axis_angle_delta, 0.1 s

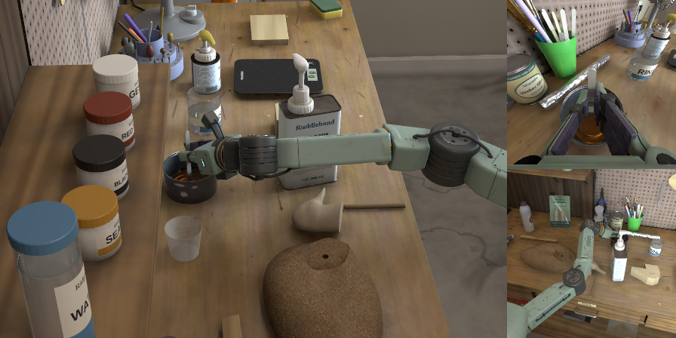R 992 -379 989, 52 -71 -47, -80 -60 1, 8. Base. Camera 952 1031 1980, -5 -80 -59, -100 7 0

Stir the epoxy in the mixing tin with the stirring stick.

position: 0.0 0.0 -0.1; rotation: 0.57 0.70 0.44 0.1; gripper: 0.0
base: 0.0 0.0 0.0
